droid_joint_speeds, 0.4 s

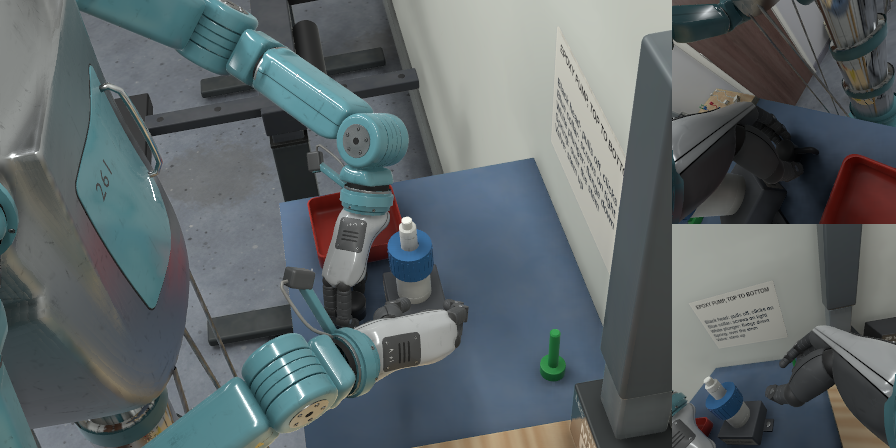R joints -9 16 -10 124 31 -50 50, 409 -108 172, 22 79 -57, 97 -26 0, 20, tips 15 22 125, 16 71 125, 6 44 74. L joints 39 23 -67 84 79 -68 -72, 328 38 20, 0 -1 -100, 45 90 -1, 38, tips 15 -20 125, 22 -73 125, 4 -73 125. Torso joints 525. Camera 337 -719 955, -1 70 -72, 98 -12 -13

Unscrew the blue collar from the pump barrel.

[0.00, 0.00, 0.00, 0.00, 0.00, 0.00, 0.00, 0.79, 0.000, 0.000, 0.000, 0.000, 0.000, 0.000, 0.000, 0.000, 0.000, 0.23, 0.00, 0.03, 0.17, 0.18, -0.37, -0.05, 0.31, 0.000, 0.029, 0.000, 0.000, -0.028, 0.000, 0.000, -0.028, 0.000, 0.000]
